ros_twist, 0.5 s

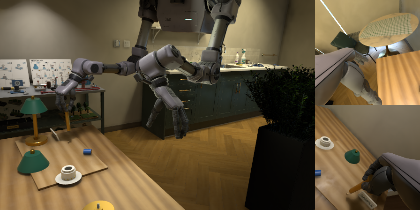R 530 -297 952, 0 0 -100, 100 -1 0, 7, tips 15 35 124, 21 53 125, 5 59 126, -12 42 56, -28 40 51. L 534 282 1016, 19 -4 -98, 8 -100 5, 96, tips 15 12 123, 26 -105 124, 5 -106 125, -16 -106 122, -40 -102 103. Base. Camera 1129 713 1303, -76 -59 -27, -63 78 5

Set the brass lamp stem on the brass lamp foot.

right_twist: {linear: {x: 0.000, y: 0.000, z: 0.000}, angular: {x: 0.00, y: 0.00, z: 0.00}}
right_gripper: {position: 0.000}
right_thumb: {thumb_x: 0.000, thumb_y: 0.000, thumb_z: 0.000}
right_index: {index_x: 0.000, index_y: 0.000, index_z: 0.000}
right_middle: {middle_x: 0.000, middle_y: 0.000, middle_z: 0.000}
right_ring: {ring_x: 0.000, ring_y: 0.003, ring_z: -0.001}
right_little: {little_x: -0.001, little_y: 0.002, little_z: -0.001}
left_twist: {linear: {x: 0.000, y: 0.000, z: 0.000}, angular: {x: 0.00, y: 0.00, z: 0.00}}
left_gripper: {position: 0.096}
left_thumb: {thumb_x: 0.000, thumb_y: 0.000, thumb_z: 0.000}
left_index: {index_x: 0.000, index_y: 0.000, index_z: 0.000}
left_middle: {middle_x: 0.000, middle_y: 0.000, middle_z: 0.000}
left_ring: {ring_x: 0.000, ring_y: 0.000, ring_z: 0.000}
left_little: {little_x: 0.000, little_y: 0.000, little_z: 0.000}
cmd_vel: {linear: {x: 0.041, y: -0.040}, angular: {z: 0.280}}
